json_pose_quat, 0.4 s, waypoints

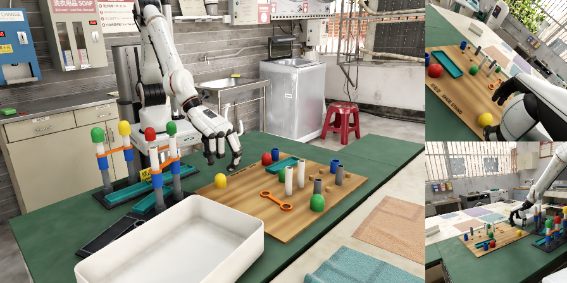R 633 11 912, 5 0 -100, 93 36 5, 65, tips 21 22 177, 34 109 178, 9 109 178, -14 57 94, -30 55 84. Base. Camera 1417 -451 1317, -82 46 -34, 50 86 -6
{"arm": {"position": [0.633, 0.011, 0.912], "rotation": [0.021, 0.566, 0.824, 0.016], "gripper": 0.065, "thumb": [0.021, 0.022, 0.177], "index": [0.034, 0.109, 0.178], "middle": [0.009, 0.109, 0.178], "ring": [-0.014, 0.057, 0.094], "little": [-0.030, 0.055, 0.084]}, "base": [0.000, 0.000, 0.000]}

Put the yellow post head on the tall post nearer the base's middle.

{"arm": {"position": [0.634, 0.004, 0.898], "rotation": [0.016, 0.551, 0.834, 0.025], "gripper": 0.064, "thumb": [0.021, 0.023, 0.177], "index": [0.034, 0.108, 0.178], "ring": [-0.015, 0.057, 0.094]}}
